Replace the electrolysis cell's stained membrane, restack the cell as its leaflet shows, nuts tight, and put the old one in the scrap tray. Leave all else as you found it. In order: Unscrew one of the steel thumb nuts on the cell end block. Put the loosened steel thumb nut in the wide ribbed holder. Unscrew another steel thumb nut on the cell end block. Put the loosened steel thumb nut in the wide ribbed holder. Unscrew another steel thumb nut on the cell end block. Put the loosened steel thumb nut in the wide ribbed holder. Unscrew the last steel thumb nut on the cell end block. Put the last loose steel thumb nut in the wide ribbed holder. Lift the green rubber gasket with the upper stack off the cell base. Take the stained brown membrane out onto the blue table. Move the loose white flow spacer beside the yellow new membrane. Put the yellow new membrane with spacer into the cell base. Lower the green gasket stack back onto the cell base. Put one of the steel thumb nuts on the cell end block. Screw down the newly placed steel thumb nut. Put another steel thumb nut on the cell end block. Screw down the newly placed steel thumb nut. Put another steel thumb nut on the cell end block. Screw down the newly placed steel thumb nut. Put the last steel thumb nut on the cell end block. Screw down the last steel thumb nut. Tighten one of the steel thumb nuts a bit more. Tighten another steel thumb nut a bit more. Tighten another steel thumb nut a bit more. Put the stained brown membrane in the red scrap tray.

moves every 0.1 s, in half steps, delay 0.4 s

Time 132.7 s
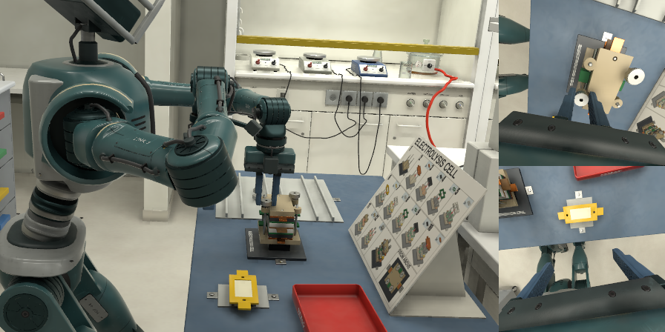C517 R489608536500600500515500401110e491572463 L520631594500600502599500514024e493583662

L514500492499378494500
L516500493500380496500
L515500495500380496500
L515500498502378494500e499512497
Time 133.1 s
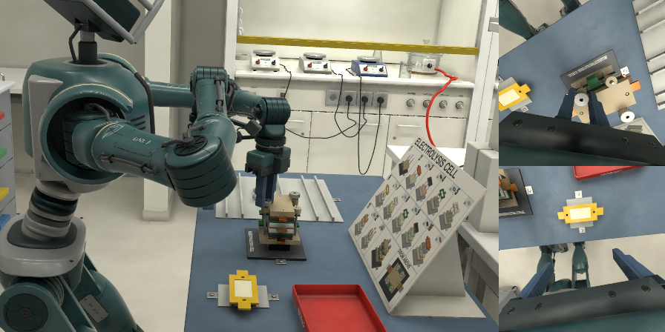C517 R489608536500600500515500401110e491572463 L519631593498600501555500584024e493585662

L515500498503378495500
L514500500502378497500
L513500501502378497500
L512500503502378497500
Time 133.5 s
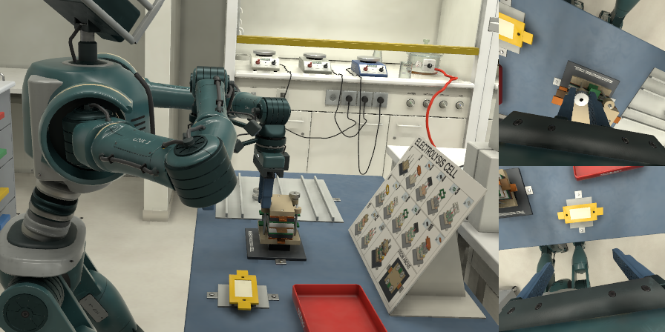C517 R489608536500600500515500401110e491572463 L519631592498600500473500596024e493586662

L511500505504386498500
L508500505504428498500
L507500504501470498500
L507500504501494498500
